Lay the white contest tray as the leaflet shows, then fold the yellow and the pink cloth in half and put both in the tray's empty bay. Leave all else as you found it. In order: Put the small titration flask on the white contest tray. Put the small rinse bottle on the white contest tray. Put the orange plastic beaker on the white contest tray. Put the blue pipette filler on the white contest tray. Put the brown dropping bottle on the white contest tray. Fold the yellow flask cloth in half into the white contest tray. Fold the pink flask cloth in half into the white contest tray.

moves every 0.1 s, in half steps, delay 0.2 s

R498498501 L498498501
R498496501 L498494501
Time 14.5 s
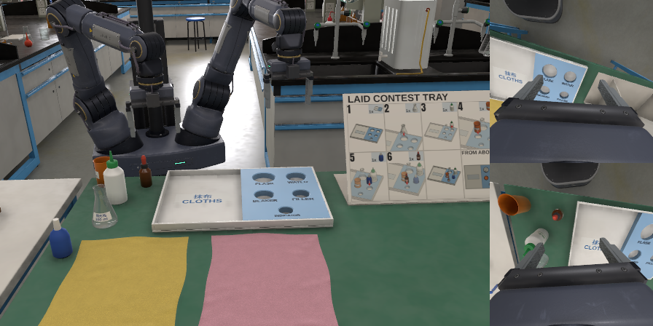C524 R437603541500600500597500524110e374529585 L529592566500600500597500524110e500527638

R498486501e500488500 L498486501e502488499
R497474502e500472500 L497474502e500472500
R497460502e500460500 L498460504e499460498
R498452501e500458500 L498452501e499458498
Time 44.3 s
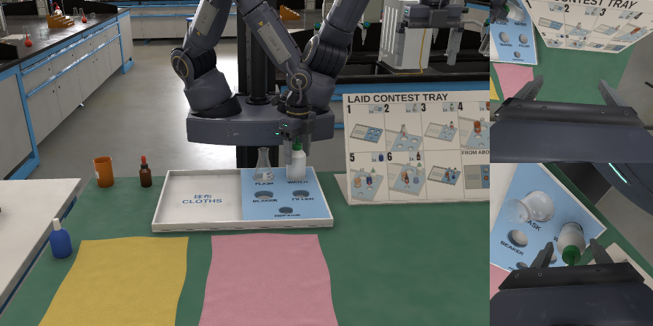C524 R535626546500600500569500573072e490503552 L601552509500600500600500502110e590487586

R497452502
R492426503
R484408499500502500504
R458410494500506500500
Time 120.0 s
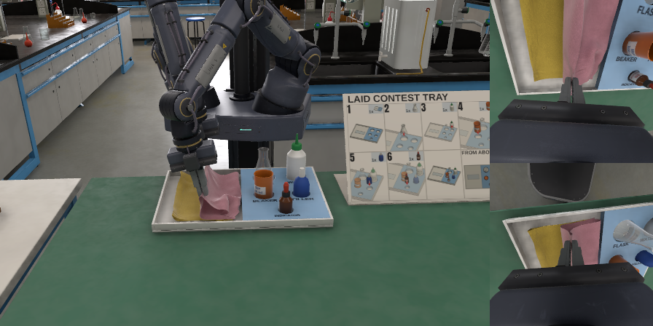C524 R470629548520598500598480503003e440499571 L471629499520598501598480502002e498518543

R464526502501500492500 L466524501500500490500
R463524501498500491500 L464522500500500493500
R463522501498500491500 L463522501501500492500
R466520501500500490500 L464520502500500490500
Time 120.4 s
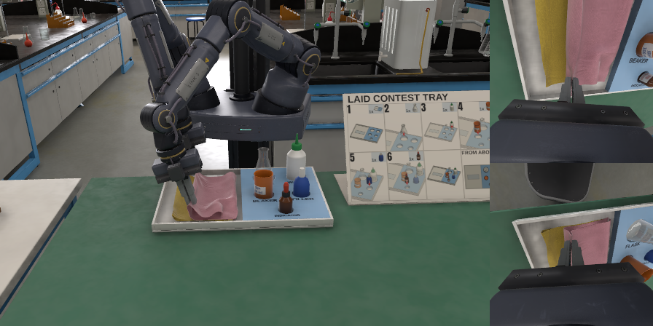C524 R462635547527596501596473502003e426505566 L463635499527596500596473502002e490528544

R470518500501500492500 L468518502500500493500
R476514501501500494500 L476514501499500496500
R486506501 L487508503500500497500
hold
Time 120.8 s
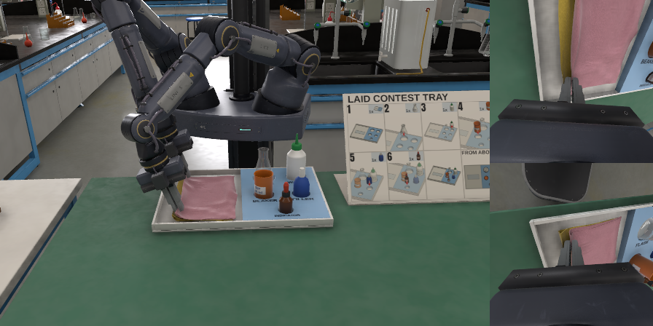C524 R454640547534594501594466503003e412511565 L455639499533594501594467502002e482539544

hold
L503498500
hold
hold
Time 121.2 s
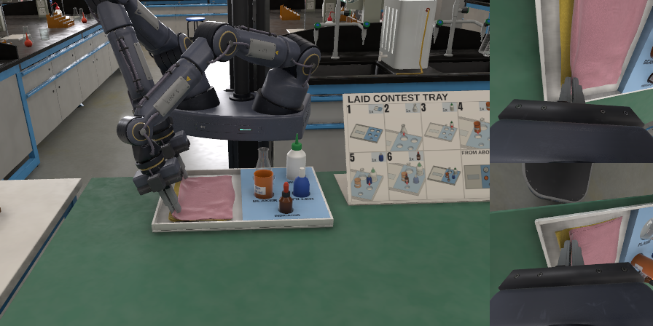C524 R453640547534594501594466503003e409513566 L454640499534594501594466502002e481542544

L503498500
L502498499
hold
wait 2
R501500502500500500522 L504498502500500500522
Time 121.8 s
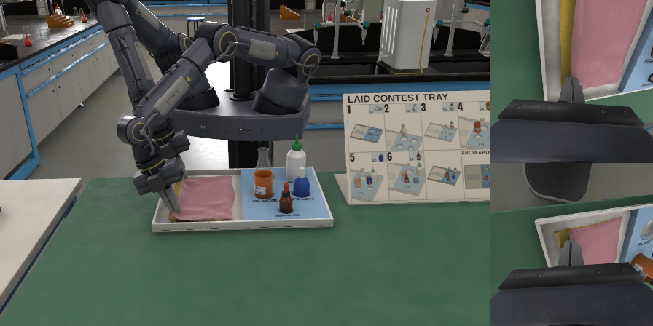C524 R453640547534594501594466502003e409513566 L454640498534594501594466502002e481542544

hold
hold
hold
hold
hold
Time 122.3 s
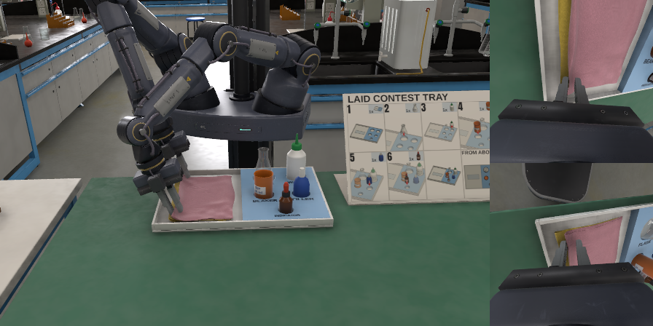C524 R453640547534594501594466502018e409513565 L454640499534594501594466502012e481542544

R498488501 L498488501
R491470502 L491470502
R485446504500502503500 L484444502500500503500
R481424502499502508500 L480424503499502508500
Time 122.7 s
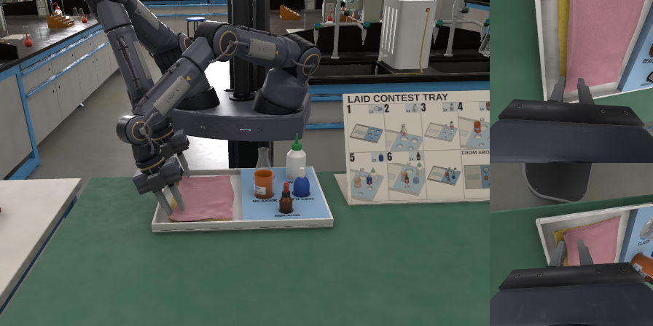C524 R452639547534594501594466502025e409512566 L454639498534594501594466502024e481542544

R480410500501500517540 L480410503499502518540
R484404502501500527540 L484404502499500526540
R488410501499500531540 L488408501500500530540
R491420502500500533540 L491420502500500533540
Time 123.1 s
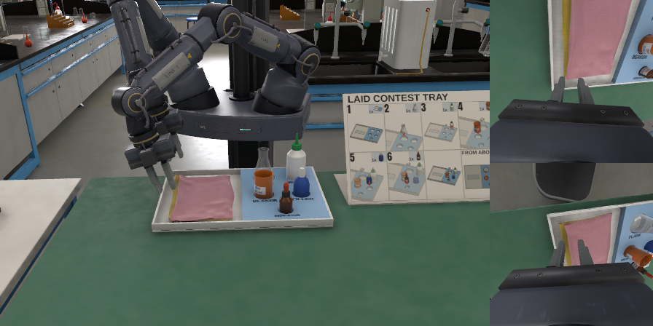C524 R448624547528596500596472502025e413499579 L449624499528596500596472502024e484531546

R492434499499500528540 L493434500499500528540
R497456500500500520540 L498456501500500520540
R498474501501500512540 L498474501501500512540
R498488501499500506540 L498488501501500504528
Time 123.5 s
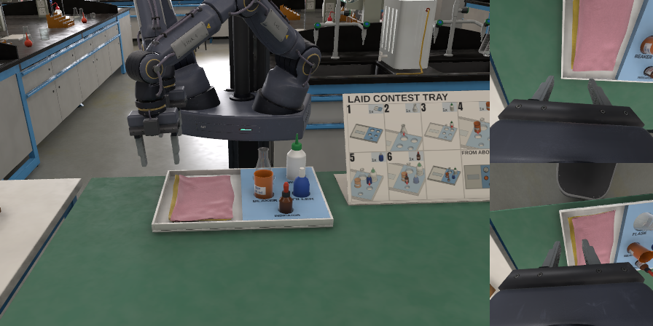C524 R446606547504600499600496502049e425487594 L447606499504600500600496502074e496515548

R500498500500500503540
R501500502
hold
hold
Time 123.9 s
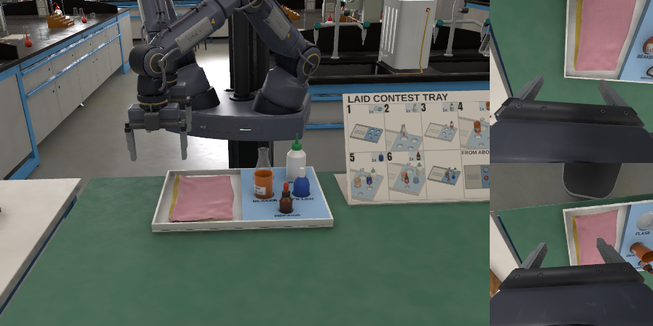C524 R445604547500600500600500502106e427486596 L446604499500600500600500501109e499513548

hold
hold
hold
hold
